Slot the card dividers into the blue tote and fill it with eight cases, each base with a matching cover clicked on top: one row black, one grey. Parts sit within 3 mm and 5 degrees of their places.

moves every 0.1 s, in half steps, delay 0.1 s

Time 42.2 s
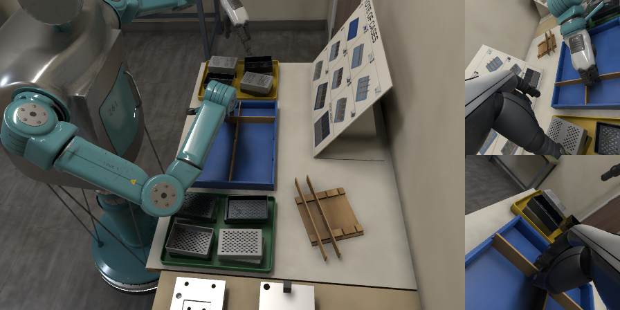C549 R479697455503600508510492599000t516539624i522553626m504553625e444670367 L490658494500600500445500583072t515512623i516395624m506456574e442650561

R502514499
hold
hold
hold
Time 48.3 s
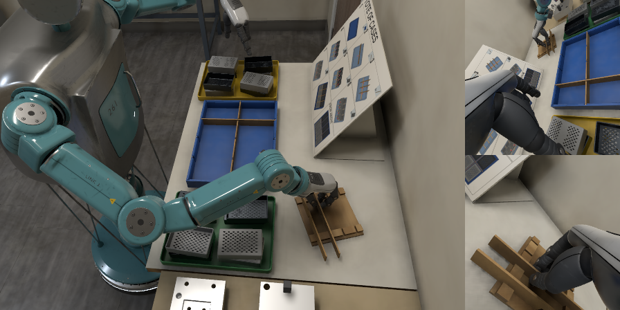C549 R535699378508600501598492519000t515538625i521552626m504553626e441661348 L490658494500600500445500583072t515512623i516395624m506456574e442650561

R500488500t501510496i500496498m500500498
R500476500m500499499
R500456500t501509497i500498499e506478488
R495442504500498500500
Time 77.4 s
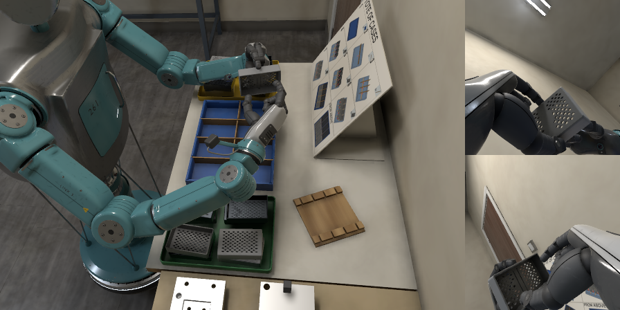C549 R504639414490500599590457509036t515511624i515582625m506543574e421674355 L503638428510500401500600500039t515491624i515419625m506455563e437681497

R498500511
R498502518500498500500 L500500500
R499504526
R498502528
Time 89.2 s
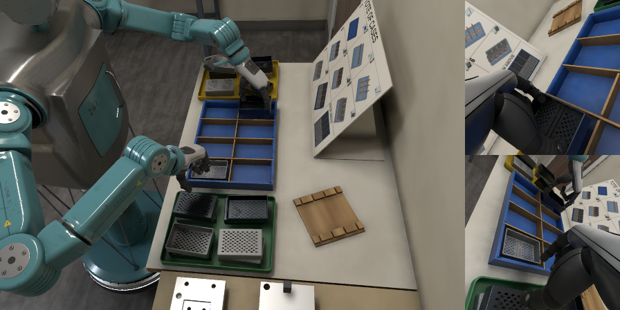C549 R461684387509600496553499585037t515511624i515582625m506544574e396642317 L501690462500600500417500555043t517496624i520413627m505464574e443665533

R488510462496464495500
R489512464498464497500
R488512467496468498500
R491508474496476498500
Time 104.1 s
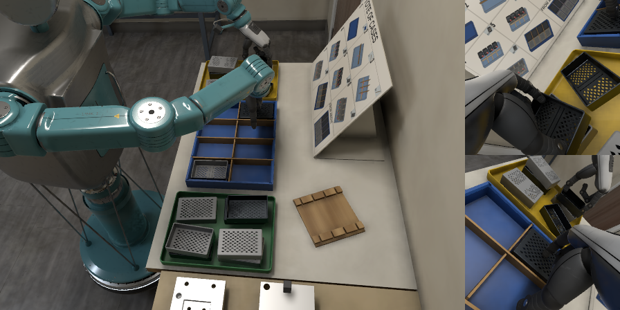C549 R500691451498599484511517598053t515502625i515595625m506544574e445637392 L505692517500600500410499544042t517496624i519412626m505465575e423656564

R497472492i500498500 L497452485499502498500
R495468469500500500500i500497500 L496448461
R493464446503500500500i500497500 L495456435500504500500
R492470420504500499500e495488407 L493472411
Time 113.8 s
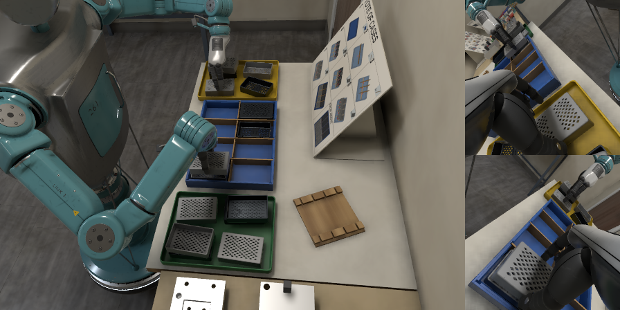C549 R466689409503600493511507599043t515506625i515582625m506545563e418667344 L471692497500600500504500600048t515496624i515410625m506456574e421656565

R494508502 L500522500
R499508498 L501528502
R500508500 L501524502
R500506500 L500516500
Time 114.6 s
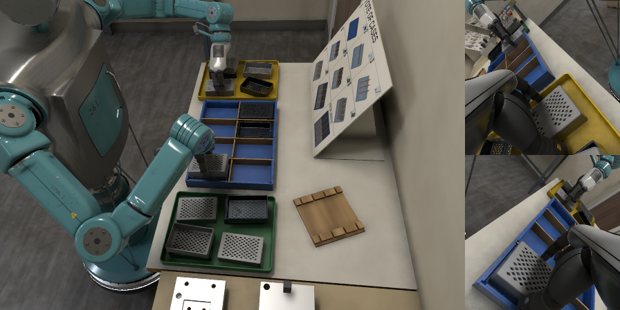C549 R466691409504600492511507599043t515506625i515582625m506545563e417668343 L471698498500600500504500600048t515496624i515410625m506456574e420658564

R504502495504500502500
R504504495511500505500
R504508495513500508500
R502508496512500506500
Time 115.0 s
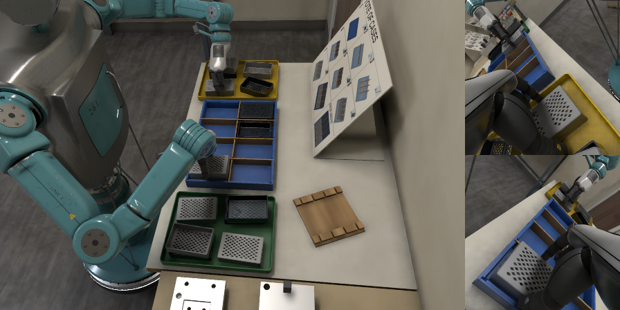C549 R467692408501600498511501599043t515506625i515583625m506545563e416669343 L471698498500600500504500600048t515496624i515410625m506456574e420658564

R500504497507500503500
R500502500
R501502502
R500502503500502500500
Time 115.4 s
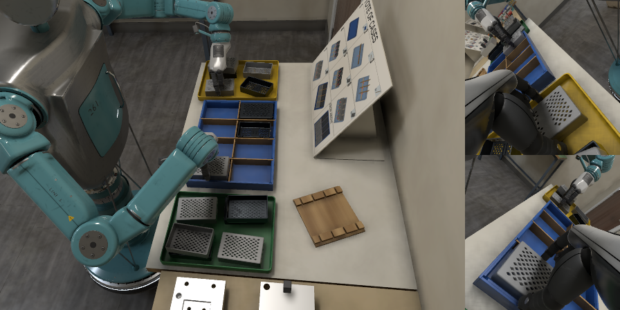C549 R467693408500600501511499599043t515506625i515583625m506545563e415670342 L471698498500600500504500600048t515496624i515410625m506456574e420658564

hold
hold
hold
Rt500506500i501495500 Lt500495500i500505500
Rt501500500i500499500
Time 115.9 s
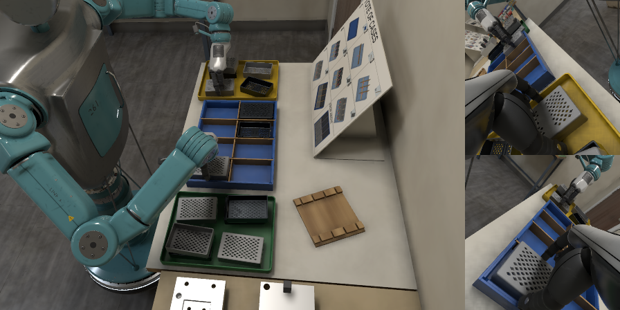C549 R467693408500600502512498599043t515506625i515583625m506545563e415670342 L471698498500600500504500600047t515496624i515411625m506456574e420658564

Rt500499500i500501500 Li500505500
Rt500498500i500501500 Lt500496500i500505500
Rt500498500i500502500 Lt500496500i500505500
Rt500497500i500503500 Lt500496500i500505500
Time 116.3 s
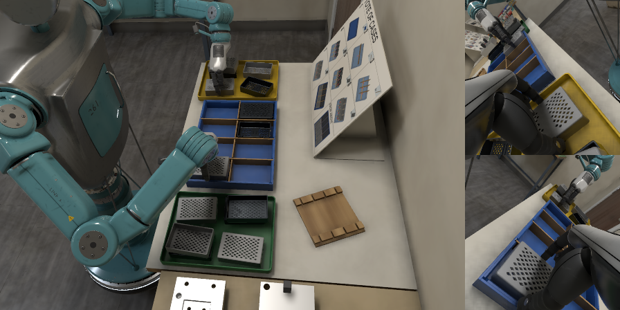C549 R467693408500600502512498599047t515503625i515585625m506545563e415670342 L471698498500600500504500600039t515491624i515417625m506456574e420658564

Rt500495500i500508500m500499504 Lt500498500i500502500
Rt500497500m500498507 Lt500494500i500506500m500500498
Rt500499500m500498508 Lt501490499i501510499m500500497
Rt500502500i500501500m500500506 Lm500500497
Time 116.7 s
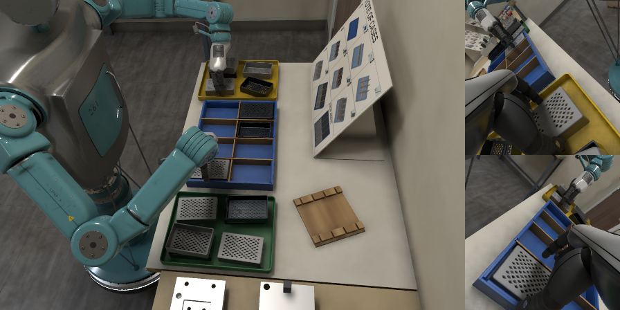C549 R467693408500600502512498599053t515499625i515592625m506543569e415670342 L471698498500600500504500600038t515490624i515418625m506456573e420658564

Rm500501504 Lt501489499i501511499m500500497
Rm500501503 Lm500500497
R502492499 L500498500m500500497
R500482497498500501500 L500496500m500500497
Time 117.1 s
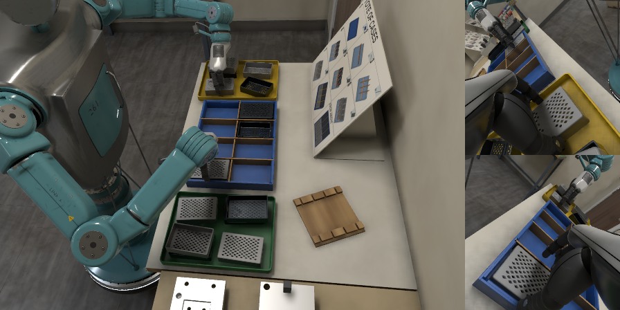C549 R467692408500600502512499599052t515501625i515592625m506544574e415670342 L471698498500600500504500600038t515490624i515418625m506456569e420658564

R498480484491500501500 L500484500
R494484465481500501500 L500466500m500500497
R495494455477500502500 L500444500
R494504457477500502500 L500426500m500500497
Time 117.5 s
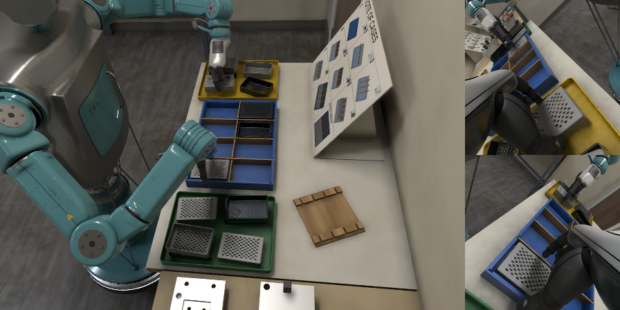C549 R466689401499600490512510599052t515501625i515592625m506544574e417665340 L471691498500600500504500600038t515490624i515418625m506456566e421656565

R496512471484500502500 L500430500
R498520487491500501500 L500446500
R499522496 L500468500m500499498
R500516500
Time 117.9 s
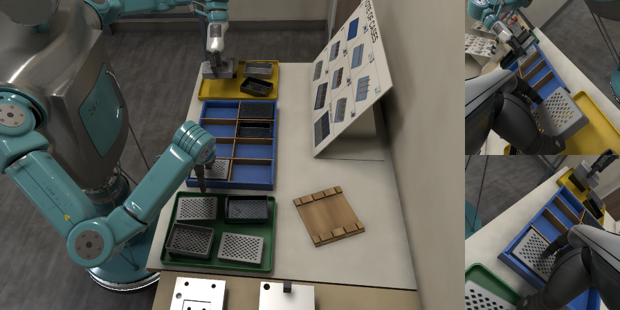C549 R465692397498598483511517598051t515501625i515592625m506544574e416665339 L471679498500600500504500600038t515490624i515418625m506456564e424653565

R500514500
L502500499
R500514497
Ri500502500
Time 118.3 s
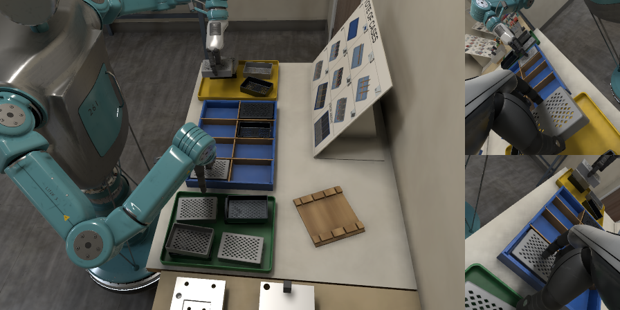C549 R465692398499599484511516598051t515501625i515591625m506544574e416665339 L471679498500600500504500600038t515490624i515418625m506455562e424653564

hold
Ri500503500
hold
L504502499
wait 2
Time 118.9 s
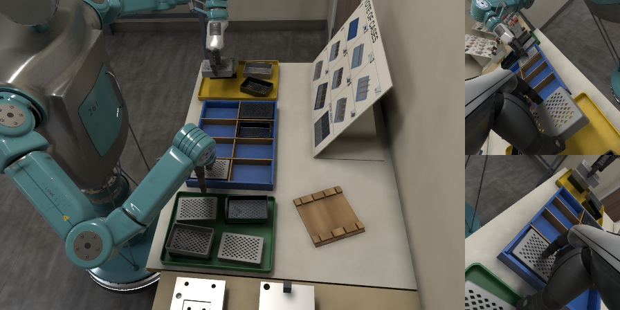C549 R465692397499599484511516598051t515501625i515591625m506544574e415665339 L472679498500600500504500600038t515490624i515418625m506455562e424653564

hold
R499498498i500503500 L504494492494500499500
R499482498 L508488484489500498500
R501474502 L515482472480500500500e507504493
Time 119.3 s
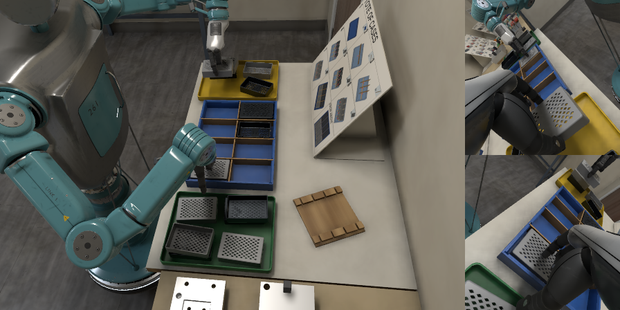C549 R465692397498599483511517598052t515501625i515594625m506544574e416664339 L472678496500600497504503600038t515490624i515418625m506455562e425653564

R501472502501500502500i500499500 L518474460471498501500
R507468503508504504500i500498500 L523470454467496499500
R515460504515508507500 L525470450464496498500
R522456504520512510500 L524470448463498500500
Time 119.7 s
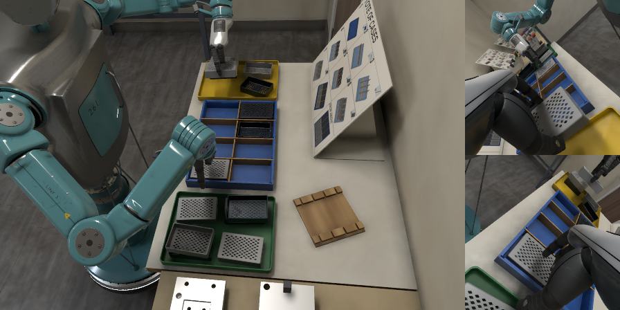C549 R466685398496599487513514598052t515501625i515593625m506544574e419662340 L477673487501597476503524597038t515490624i515418625m506455562e427657560

R526458506527514513500 L524470448463498500500
R527460507530514515500 L524470448463496500500
R527462507529516516500 L524470448463496497500
R529464506528516515500 L524470448463498497500
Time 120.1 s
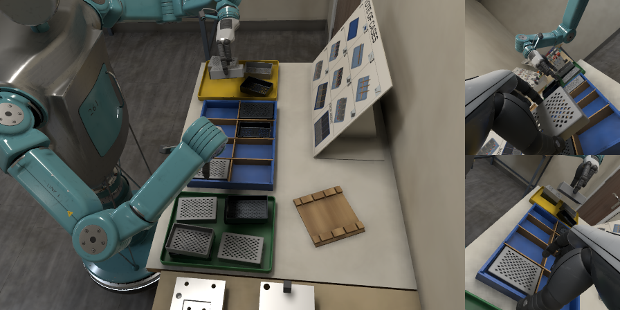C549 R471676400485599507522496597052t515501625i515592625m506544574e421661342 L482665475502587451501549587038t515490624i515418625m506455562e430663554

R529466506529516513500 L524470448463498500500
R526470506529516513500 L526470447463496500500
R526472506529516516500 L523470446463496500500
R527474507529516516500 L523472446463496500500
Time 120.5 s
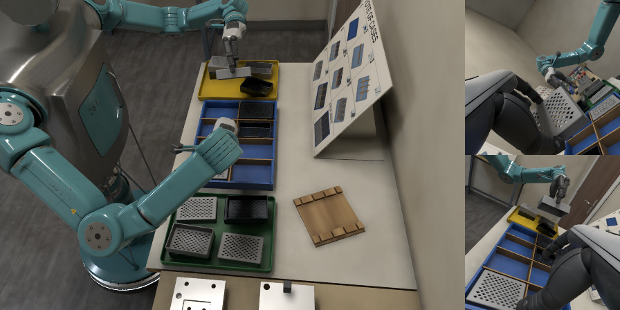C549 R477668402477592530535479591052t515501625i515592625m506544574e423661344 L487658462504570429500571570038t515490624i515418625m506455562e433671544

R527474507529516513500 L526472447463496500500
R527476507529516513500 L525472445464498498500
R526476506530516515500 L523472446463498497500e508526435
R526476509530516515500 L524472444462496498500
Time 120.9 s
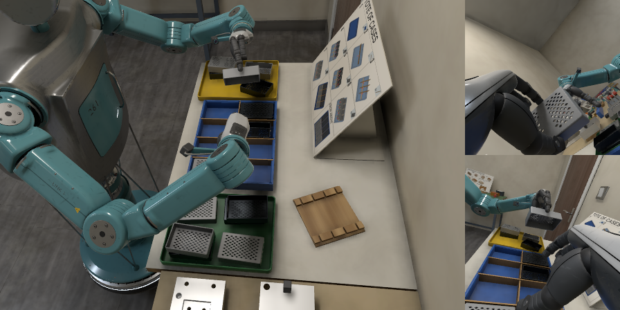C549 R483662405471580553549465580052t515501625i515592625m506544574e424663347 L493651450506548413500587548038t515490624i515418625m506455562e435677530

R526476509528516515500 L525472445463496500500
R526476509528516515500 L525472445463496500500
R526476509530516515500 L522474445464496498500t500489499i501511499
R525476507530516515500 L520474446467496499500
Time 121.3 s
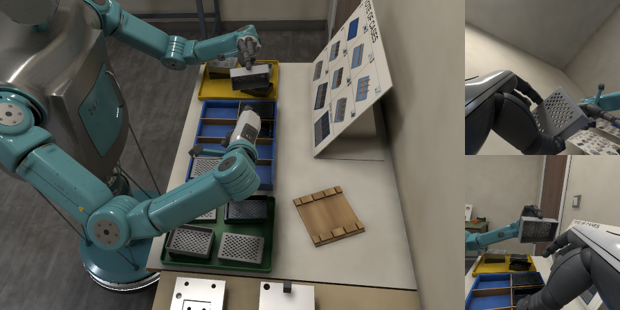C549 R488656407471563572562456565052t515501625i515592625m506544574e424666350 L498644438508522403500598522038t515490624i515418625m506455562e436681512

R525476507529516513500 L521476450470498499500
R524476510529516513500 L516482464476498500500
R525476511530516515500 L510488476483498500500
R524476510529516516500 L503494488
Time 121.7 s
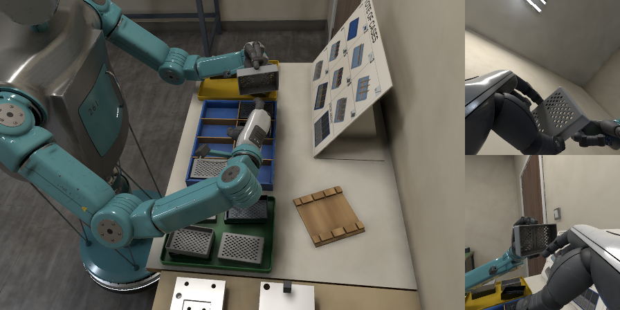C549 R494650410474542587574451546052t515501625i515592625m506544574e424670354 L502639429510502400500600502038t515490624i515418625m506455562e437681499

R524476510529516516500
R524476510529516513500
R523478511529516513500
R523478511528516515500
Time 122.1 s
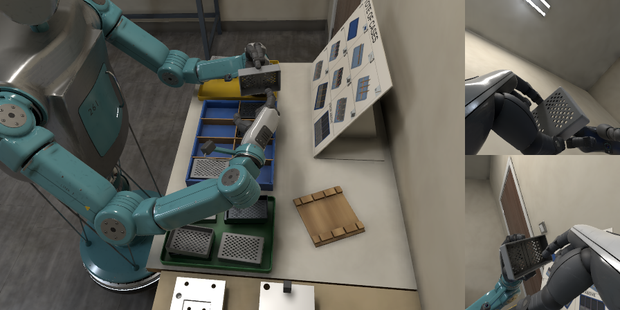C549 R500644412481520596583452526052t515501625i515592625m506544574e423674358 L503638428510500401500600500038t515490624i515418625m506455562e437680498

R520480510527514513500
R515484507520510510500
R509490506512506506500
R505496504507504503500
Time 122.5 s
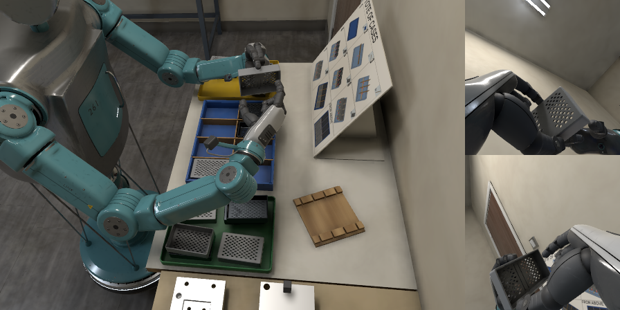C549 R504639414489502599589456511052t515501625i515592625m506544574e422677362 L503638428510500401500600500038t515490624i515418625m506455562e437680498

hold
R500500500
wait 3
L501500502
hold
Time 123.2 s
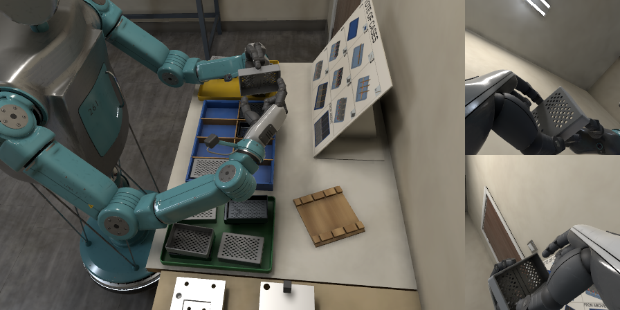C549 R504639414490500600590457509052t515501625i515592625m506544574e421677363 L503638428510500401500600500038t515490624i515418625m506455562e437680498

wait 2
Rt500505500i500495500
R500500503t500510500
Ri500495500
Rt500503500i500495500
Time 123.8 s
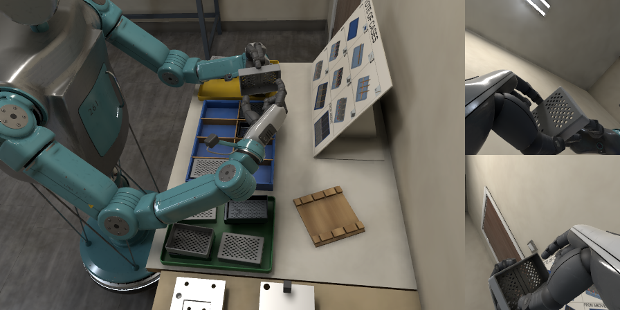C549 R504639415490500600590457509042t515509625i515588625m506544574e421677363 L503638428510500401500600500038t515490624i515418625m506455562e437680498

Rt500502500i500495500
Rt500502500
Rt501500500
R501500504t500501500i500497500
R499502513t500505500i500493500m500500499
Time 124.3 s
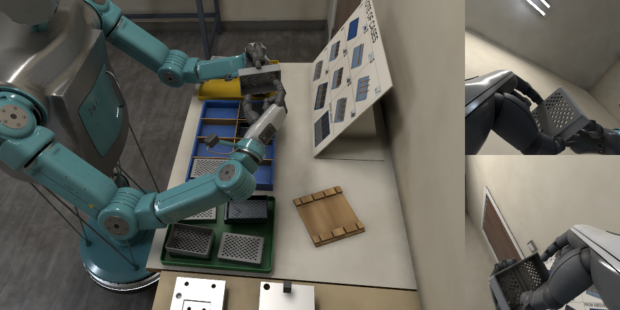C549 R504639415490500600590457509038t515511625i515583625m506544574e421677363 L503638428510500401500600500038t515490624i515418625m506455562e437680498

R499502523t500501500i500498500m499500500
R498502528502498499500i500502500
R497500530m500500501
R498500524
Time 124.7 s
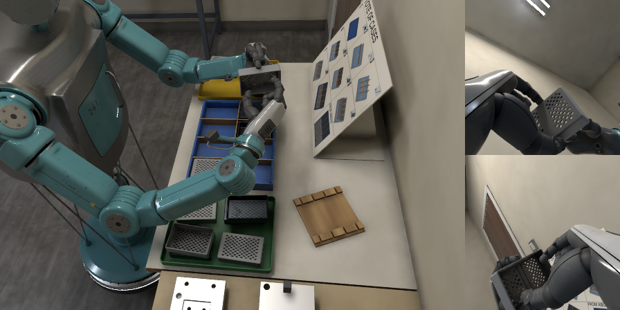C549 R504639420489499599589456510035t515512625i515581625m506544574e422678366 L503638428510500401500600500038t515490624i515418625m506455562e437680498

R499500516
hold
hold
hold
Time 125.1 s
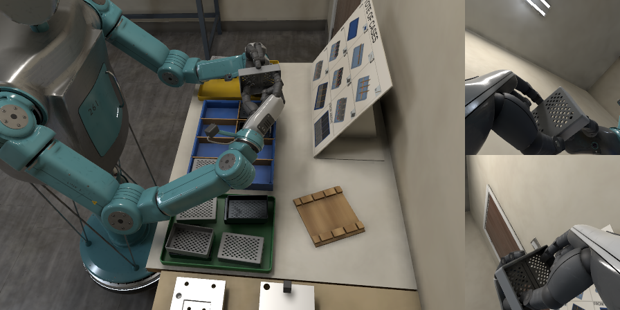C549 R503639422489499599589456510036t515512625i515582625m506544574e422679367 L503638428510500401500600500038t515490624i515418625m506455562e437680498

Rt500492500i502506500m499497499
R500500500i502503501
Rt500493500i502503501
Rt500496500i503501501m500497499
Rt500494499i503503500
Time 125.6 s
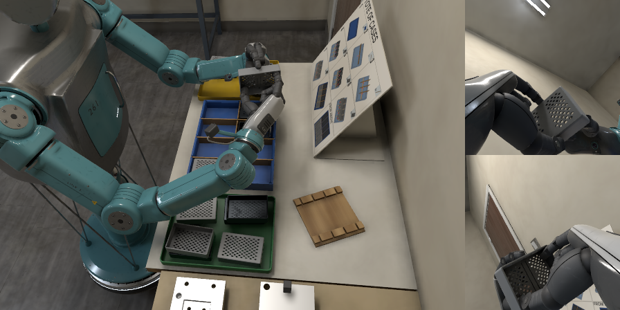C549 R503639422489499599589456509043t515505625i518586626m505540573e422679367 L503638428510500400500600500038t515490624i516419625m506455562e437680498

Rt500493499i503503500m500497499
Rt500493499i502504500m500497499
Ri502503500m500498500
Ri503504500
Rt500493499i502505500m500499501
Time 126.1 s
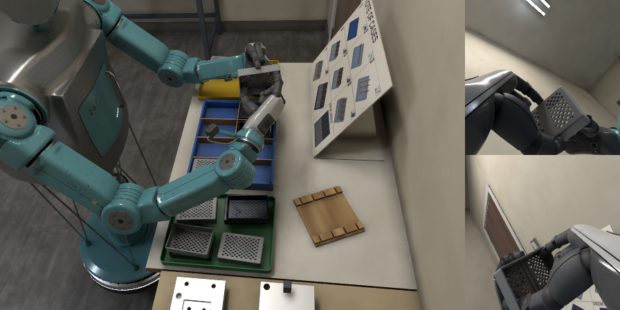C549 R504639422489499599589456509043t515504625i521588627m505537573e422679367 L503638428510500400500600500038t515490624i516419625m506455562e437680498

Ri502506499m500499501
Rt500492499i500506499m500499501 L500500500
Ri498506499m500499502 Lt501491500i500508500
Lt500497500i500503500
L500500497t500501500i500499500
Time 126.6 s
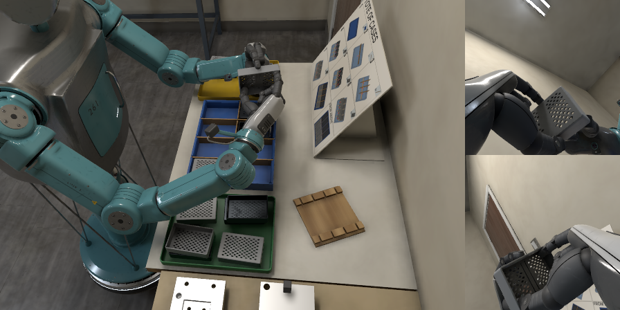C549 R503639422489499599589456509042t516505624i520589627m505535575e422679367 L502638428510500401500600500039t516491624i516418625m506455562e437680498

Li500499500
Lt499502500i500498500
Lt499502500i500498500
L500500503t500505500i500494500m500501502
L498500511t500507500i500492500m500501506
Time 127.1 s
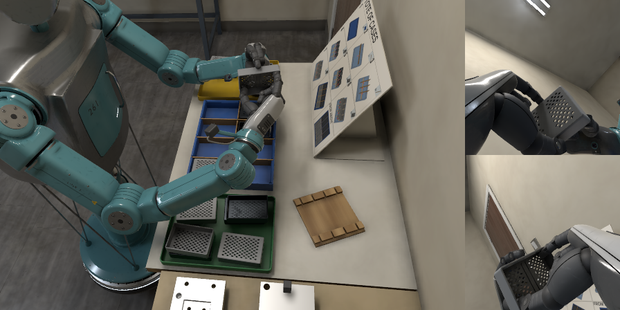C549 R503639422489499599589456510042t516504624i520588627m505535575e422679367 L503638428510500401500600500043t515493624i516416625m506455562e437680498

L498500524t500505500m500502507
R500500497 L496502542m500501507
R500502493497500500500 L495504558504498502500m500500506e492510550
R495506489490502500500 L497510564512496503500e491510566
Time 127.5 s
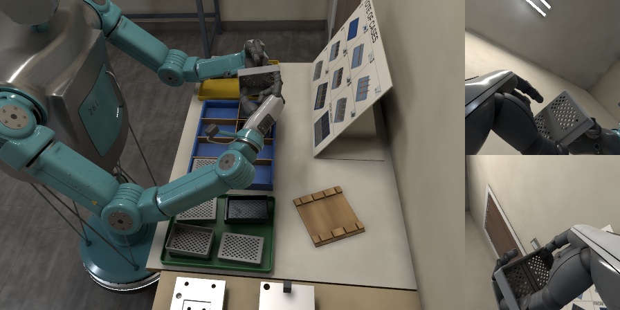C549 R503639422489500599589456510042t516504624i520588627m505535575e422679366 L502638434510501401500600501051t515499624i516409625m506457570e435682505

R489512491483502500500 L497518561522496506500i499499500m500499503e491506573
R480520497476502500500 L499524553527494510500e489500577
R476524500468504501500 L500528544531492512500
R471528504466504500500 L500530542534492513500
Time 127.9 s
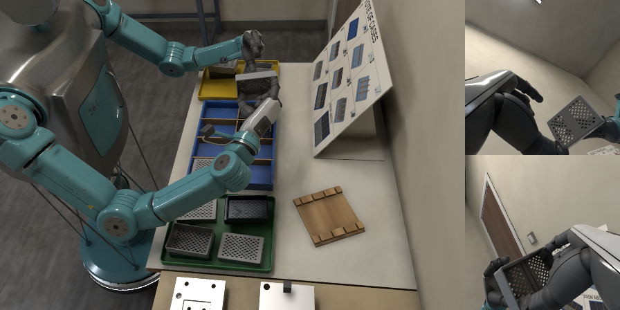C549 R501643421491514599590458514043t516504624i520588627m505535575e419678359 L502643447514518403493598517052t515499624i515408625m506456574e433682521

R472530505463502500500 L500530542535492512500
R473530507463502500500 L502530543535492512500
R471526508463504500500 L502530543534490513500
R471526508463504500500 L502530540534490513500
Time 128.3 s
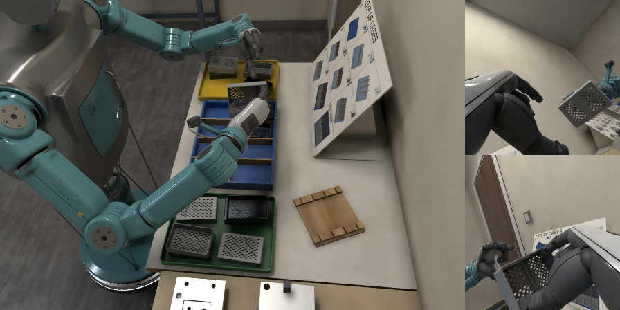C549 R495651422494540591590463523043t516504624i520588627m505535575e416675350 L502651456517544412482589541052t515499624i515407625m506456574e431677537

R471528508464502501500 L501530539535492512500
R471530508464502501500 L502530540535492512500
R471530508463504500500 L502530540534492513500
R471528508463504500500 L502530540534492513500
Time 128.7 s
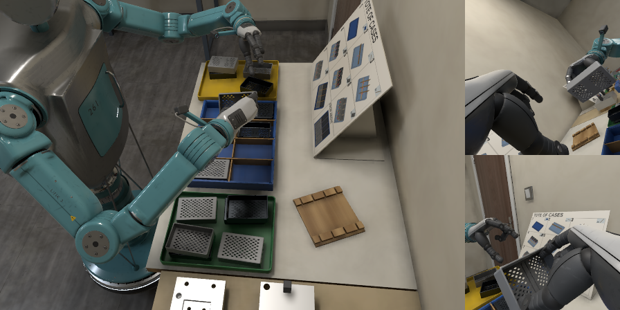C549 R488658423496564577591470530043t516504624i520588627m505535575e416670344 L502658465518566427471574561052t515499624i515407625m506456574e431668548

R471530508464504501500 L501532539535492512500
R473530510464502501500 L502532538535492512500
R473530510463502500500 L504532539535490512500
R473532510463504500500 L504532539535490512500
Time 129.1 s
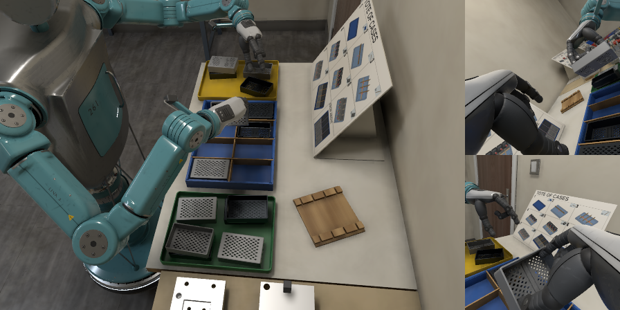C549 R482665424498582557592479534043t516504624i520588627m505535575e418667343 L502666475514584448461553575052t515499624i515407625m506456574e431660555

R473534510463504500500 L502532538534492513500
R473538510463504500500 L502536538534492513500
R471542511463504500500 L502540538534492513500
R469544512463502500500 L502544538535492512500
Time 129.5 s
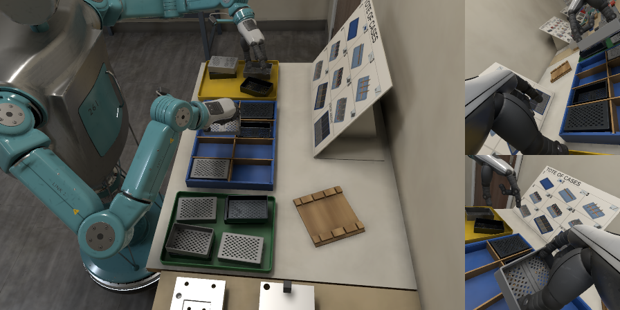C549 R476674425500595532593488536043t516504624i520588627m505535575e421665345 L503674484509595472452529583052t515499624i515407625m506456574e432655557

R471544511463502500500 L502548538534492510500
R475550510467504502500e524496527 L503554532530492511500e507488500
R480550510471504501500e518500524 L503558528524494510500e506496498
R486542505481502501500 L502548516516496506500
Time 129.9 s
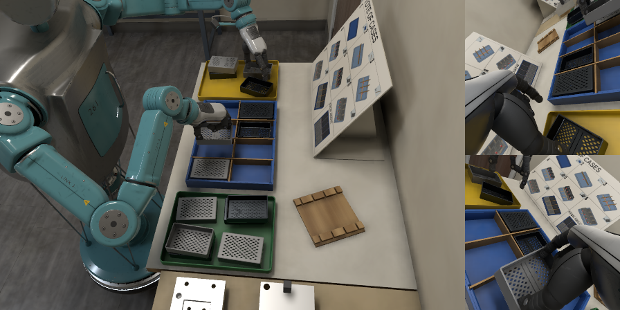C549 R471684426500600507594497535043t516504624i520588627m505535575e426665351 L503685492501600495446505584052t515499624i515407625m506456574e434653556

R492530503490500500500 L500536507508498501500
R496518501496500501500 L498520501
hold
hold
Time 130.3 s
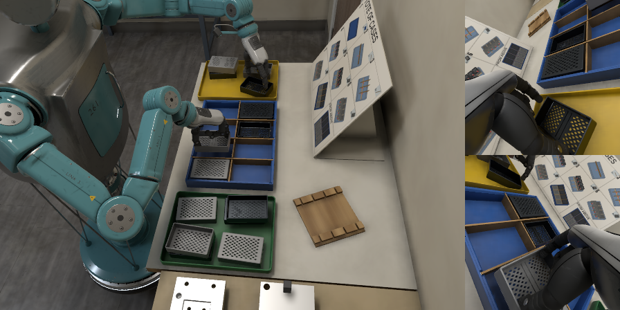C549 R469690427500600500594500535043t516504624i520588627m505535575e425666352 L503692494500600500445500583052t515499624i515407625m506456574e434654556

hold
R500506500501498502500 Lt500494500i500505500
R500514500 Li500510500
R500524500502498503500 Lt500494500i500505500
R501532502 Lt500495500i500504500
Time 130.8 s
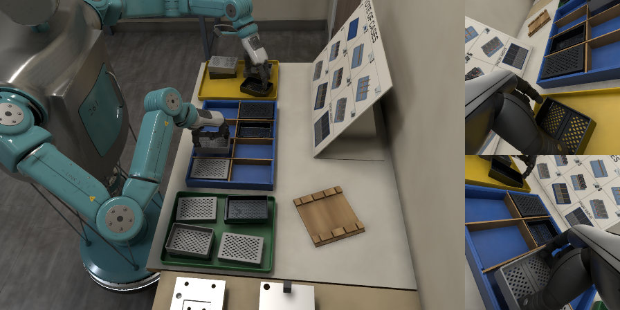C549 R469692427499600501593501536043t516504624i520588627m505535575e424667352 L503692494500600500445500583044t515494624i515414625m506456574e434654556

R500534500 Lt500498500
R500528500 L500502500t500495500i501506500m500500499
R500518500 L500510500t500500501i501500500m500500501
R500512500 L501518502t500495500i500504500m500500499
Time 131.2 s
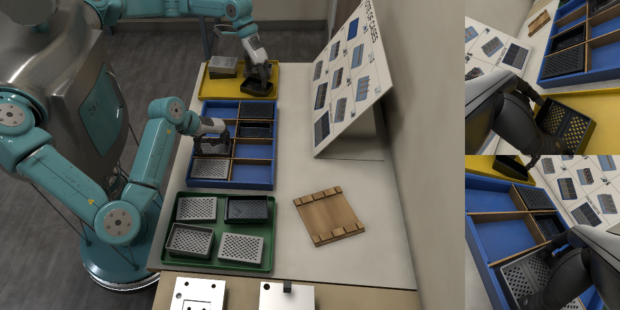C549 R469698427498600501593501536043t516504624i520588627m505535575e422670351 L503692494500600500445500583038t515490624i515418625m506456574e434654556

L501526502t500499500i500499500m500500501
L500530500
L500526500i500499500
L500516500
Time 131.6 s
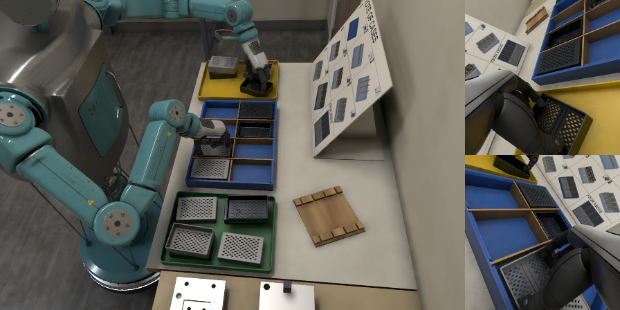C549 R469699427498600501593501536043t516504624i520588627m505535575e422670351 L503698494500600500445500583036t515488624i515418625m506456574e433656555

L500508500
hold
hold
hold
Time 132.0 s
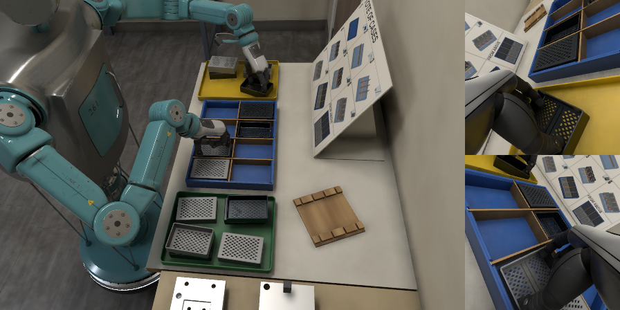C549 R469699427498600501593501536043t516504624i520588627m505535575e422670351 L503699494500600500445500583037t515489624i515418625m506456575e433657555

Lt500507500i502494500m499503499
Li502496500
Lt500507500i502497500
Lt500504500i502499501m500503499
Lt500504500i502500501
